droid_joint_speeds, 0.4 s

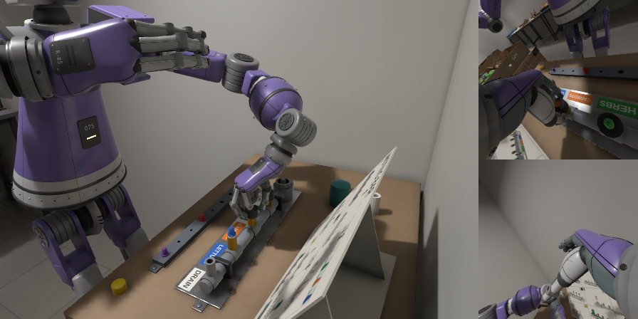R joints 37 57 -9 127 -88 35 -125, 415 -106 1317, 4 97 -24, 95 4 31, 96, tips 15 -12 123, 21 106 124, 4 106 125, -13 107 122. L joints 82 34 -92 73 116 -78 -100, 421 119 939, 1 1 -100, 68 74 1, 32, tips 15 -23 124, 25 -70 126, 6 -70 126, -10 -43 56. Torso joints 530. Base. Camera 712 -427 1356, -46 78 -42, 87 49 -4

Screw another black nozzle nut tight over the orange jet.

[0.02, 0.01, 0.01, 0.01, 0.00, 0.00, 0.02, 0.00, 0.000, 0.000, 0.000, 0.000, 0.000, 0.000, 0.000, 0.000, 0.000, 0.000, 0.000, 0.000, 0.01, 0.61, -0.15, 0.93, -0.54, 1.35, 2.02, 0.56, 0.000, 0.000, 0.000, -0.002, -0.002, 0.000, 0.003, -0.003, 0.000, 0.000, 0.003, 0.018, -0.004, 0.000, 0.000, 0.000]
